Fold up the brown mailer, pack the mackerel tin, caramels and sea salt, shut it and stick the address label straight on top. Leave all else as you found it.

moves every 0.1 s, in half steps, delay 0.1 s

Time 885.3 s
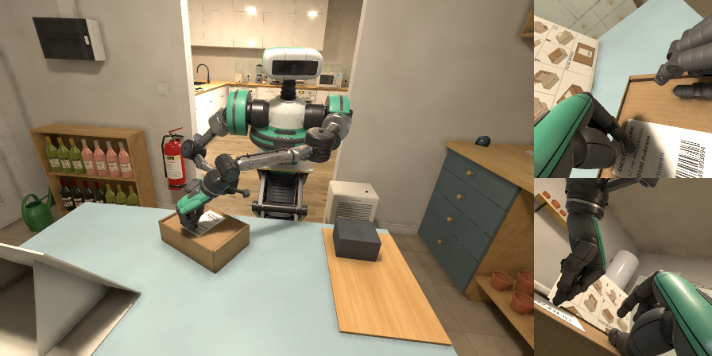C525 R441604425449541424477409467007t515531624i516563625m507543574r490540566l479539559e415596534 L449608402500600500599500513000t509448621i519459622m506454563r490457555l478458550e544556446

R490470497500502500500t500475500i499511500 L509456498t507507502i499490502m500500502r500501502
R479448502500504500500t500470498i499516500 L521422498499498502500t505525505i497472505m500501505r500502506l501501504
R459448511498508501500t500471496i500517500 L548418493498496506500t505540504i496461504m500501507r500502509l501503508
R443464517498510501500t499494499i500512500e465452506 L575438485499494510500t505536504i497465504m500500506e599476467
R434478518498514501500t499507501e464448508 L590456477499494512500t503524500i498479500e615488471
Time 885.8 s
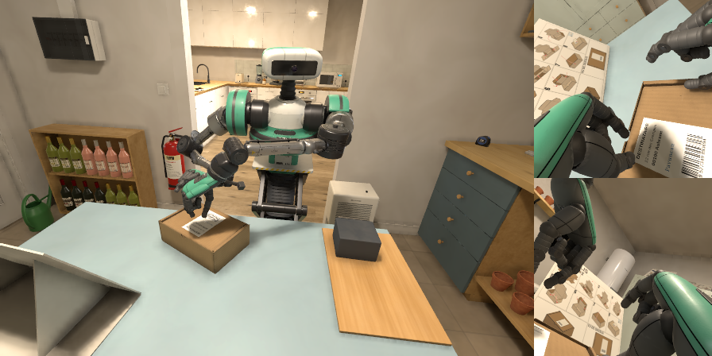C525 R432595427445540427475409468052t516496622i515583625m507544574r490540566l479539559e409589535 L459592400496600498599504516027t513482625i515424626m506455570r490460564l478461558e560549440

R430484517497514503500 L598470473500494515500m500501504r500500502e616498482
R428488518499516502500t500507501 L598474471500494515500l501500501
R427486520499516502500 L600472473498492514500
R427486522498516501500 L600472473498492514500
R427486520498516501500 L600472473500492515500
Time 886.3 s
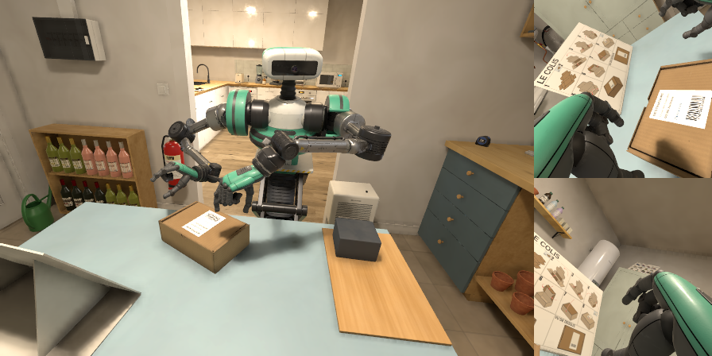C525 R412591432436539434473408472041t515508624i515585625m507544574r490540566l479539559e401573538 L485584393483598495596518523042t515492625i515415626m506456574r490460566l479461560e589551439

R427486520499516502500 L598472471500492513500e587508522
R439488517499514502500e495472517 L582478476499494510500e569504520
R467494511 L545488488e536502513
R488498505
L498502499
